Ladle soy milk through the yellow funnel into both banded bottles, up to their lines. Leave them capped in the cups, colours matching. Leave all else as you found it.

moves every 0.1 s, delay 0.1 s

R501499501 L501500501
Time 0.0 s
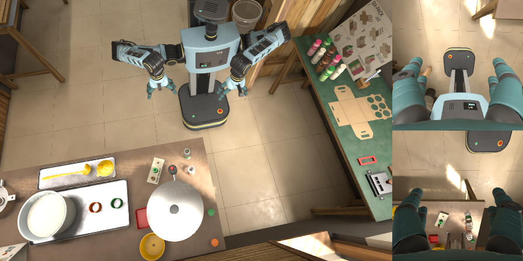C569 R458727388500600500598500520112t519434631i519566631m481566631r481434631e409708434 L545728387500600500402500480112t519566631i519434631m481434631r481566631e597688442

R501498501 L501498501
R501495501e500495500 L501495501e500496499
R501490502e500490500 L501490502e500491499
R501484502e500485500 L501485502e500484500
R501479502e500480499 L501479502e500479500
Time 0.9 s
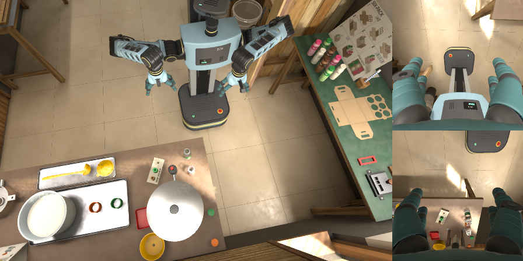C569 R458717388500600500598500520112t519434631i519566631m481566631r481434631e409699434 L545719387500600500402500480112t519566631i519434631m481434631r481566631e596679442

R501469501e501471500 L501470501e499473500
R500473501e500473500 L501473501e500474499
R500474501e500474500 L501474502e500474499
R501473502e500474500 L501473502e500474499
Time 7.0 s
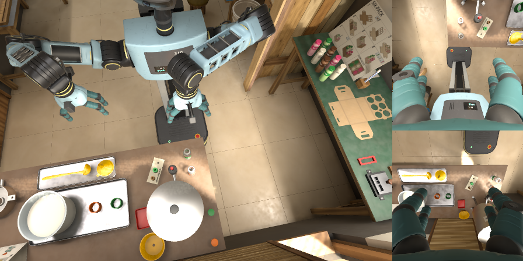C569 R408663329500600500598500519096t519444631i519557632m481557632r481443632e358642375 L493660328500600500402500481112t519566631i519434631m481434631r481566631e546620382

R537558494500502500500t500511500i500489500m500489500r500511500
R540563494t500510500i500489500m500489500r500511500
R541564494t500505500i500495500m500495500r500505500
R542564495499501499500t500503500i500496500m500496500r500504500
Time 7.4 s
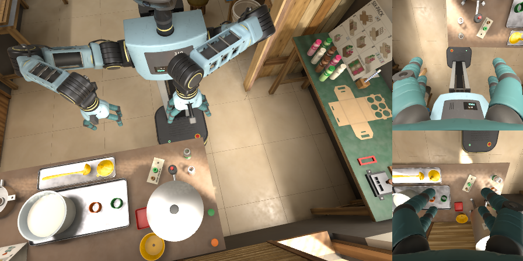C569 R420681327499600501599501517072t519457631i519545631m481545631r481455631e359646368 L493660327500600500402500481112t519566631i519434631m481434631r481566631e546621382

R543564496t500503500i500495500m500495500r500505500
R543563497t500509499i500486499m500486499r500514499e527495470
R544563497500499499500t500503500i500496500m500496500r500504500
R545563498t500497500i500502500m500502500r500498500
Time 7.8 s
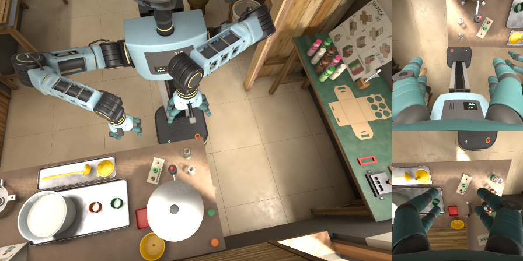C569 R433703325499600501599501516059t519462631i519538631m481538631r481462631e366645359 L494660328500600500402500481112t519566631i519434631m481434631r481566631e546621382

R545563498499498499500
R547560499
R550557499t500499500
R555553499
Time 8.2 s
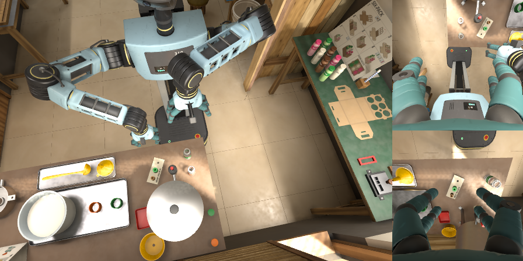C569 R448724323498600501598501517063t519460631i519539631m481539631r481461631e380645346 L494660328500600500402500481112t519566631i519434631m481434631r481566631e546620382

R559549499499499498500e564518470
R562547499
R563545499
R559542499
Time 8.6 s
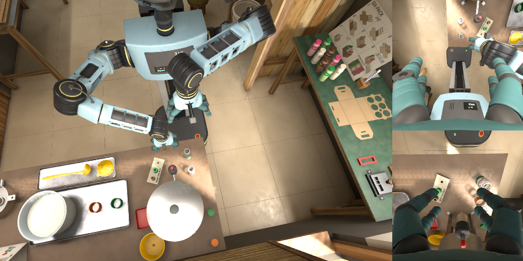C569 R467741323499600501598501518063t519460631i519539631m481539631r481461631e401651336 L494660328500600500402500481112t519566631i519434631m481434631r481566631e546620382

R553537500
R540527500
R527518501
R514509500
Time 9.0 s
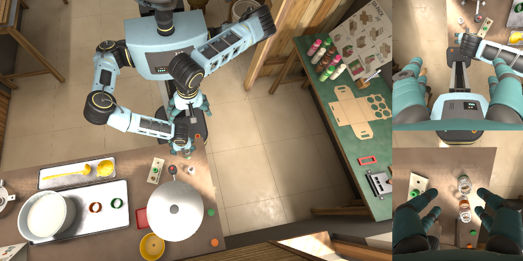C569 R485754322499600501598501518063t519460631i519540631m481539631r481461631e420661332 L494660328500600500402500481112t519566631i519434631m481434631r481566631e546620382

hold
hold
hold
hold
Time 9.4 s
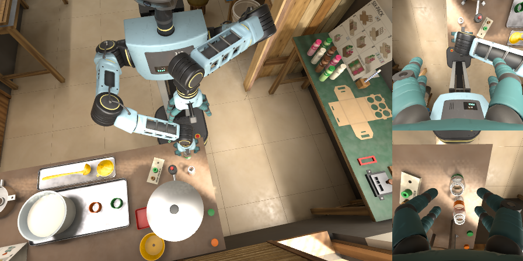C569 R489756322500600500598500519063t519460631i519540631m481539631r481461631e423663332 L494660328500600500402500481112t519566631i519434631m481434631r481566631e546620382

hold
hold
hold
R499499502
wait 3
R500502501t500505500i500495500m500495500r500505500
R499506502500499500500
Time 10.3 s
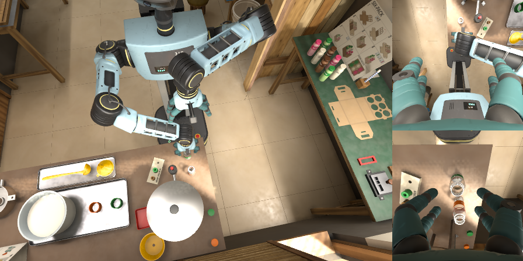C569 R489756322500600500598500519063t519460631i519540631m481539631r481461631e423663332 L494660328500600500402500481112t519566631i519434631m481434631r481566631e546620382

R499515504t500505500i500495500m500495500r500505500
R498523505t500505500i500495500m500495500r500505500
R498530505t500505500i500495500m500495500r500505500
R498533504t500505500i500495500m500495500r500505500
